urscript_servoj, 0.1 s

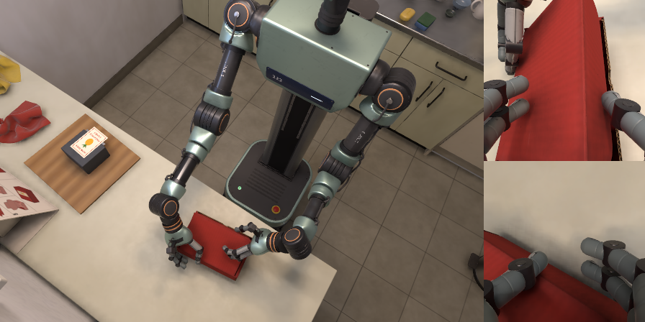R joints 40 -7 43 34 -63 54, 686 -35 68, 32 59 -74, 55 -76 -35, 29, tips 0 -24 145, 12 23 147, -12 23 147. L joints 17 -2 87 44 -86 4, 563 54 130, 24 -72 -65, -96 -10 -25, 65, tips 0 42 145, 12 -39 146, -12 -40 146. Torso joints 783. Base. Camera 804 130 1244, -41 -16 -90, -51 85 8
servoj([0.7065, -0.1135, 0.7463, 0.5890, -1.0968, 0.9409]) # right
rq_move(195) # right
set_thumb([0.000, -0.024, 0.145]) # right
set_index([0.012, 0.023, 0.147]) # right
set_middle([-0.012, 0.023, 0.147]) # right
servoj([0.2941, -0.0405, 1.5263, 0.7722, -1.4955, 0.0685]) # left
rq_move(124) # left
set_thumb([0.000, 0.042, 0.145]) # left
set_index([0.012, -0.039, 0.146]) # left
set_middle([-0.012, -0.040, 0.146]) # left
set_torso([0.783])
set_base([0.000, 0.000, 0.0000])

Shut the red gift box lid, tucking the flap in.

servoj([0.7060, -0.1134, 0.7473, 0.5891, -1.0982, 0.9401]) # right
set_index([0.012, 0.022, 0.147]) # right
servoj([0.3130, -0.0374, 1.4624, 0.7716, -1.4597, 0.0408]) # left
rq_move(129) # left
set_thumb([0.000, 0.039, 0.145]) # left
set_index([0.012, -0.040, 0.146]) # left
set_base([0.000, 0.000, -0.0003])
